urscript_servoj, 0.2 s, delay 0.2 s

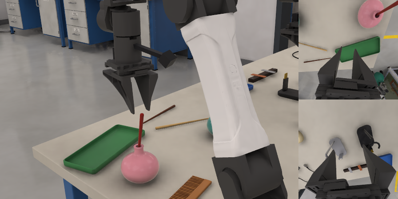R joints 1 27 73 83 91 0, 398 -295 916, -4 -2 -100, -2 100 -2, 75. L joints 2 26 76 80 92 0, 395 297 908, -3 3 -100, 3 100 3, 33. Camera -254 651 1206, 81 -47 -36, -52 -85 -5
servoj([0.0244, 0.4728, 1.2666, 1.4428, 1.5938, 0.0053]) # right
rq_move(0) # right
servoj([0.0264, 0.4514, 1.3279, 1.3958, 1.6039, -0.0041]) # left
rq_move(142) # left

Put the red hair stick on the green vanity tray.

servoj([0.1141, 0.4237, 1.4157, 1.3883, 1.7464, -0.1078]) # left
rq_move(153) # left
